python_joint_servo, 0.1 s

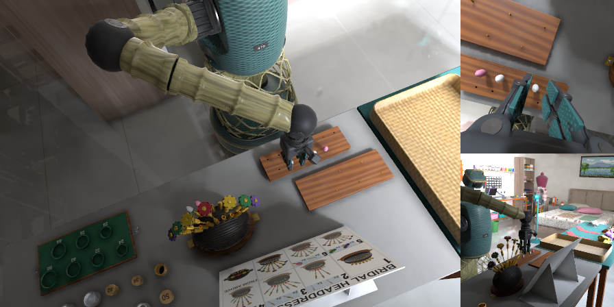R joints 134 29 47 107 -56 -66 56, 701 -100 101, 1 -1 -100, 0 -100 1, 30. Torso joints 431. Base. Camera 1040 -317 1001, -44 4 -90, 35 93 -13
arm.servo_j([2.343, 0.509, 0.828, 1.865, -0.983, -1.160, 0.976])
arm.gripper.move(0.030)
torso.move(0.431)
base.move(0.000, 0.000, 0.000)

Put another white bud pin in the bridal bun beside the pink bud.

arm.servo_j([2.337, 0.507, 0.822, 1.867, -0.987, -1.151, 0.978])
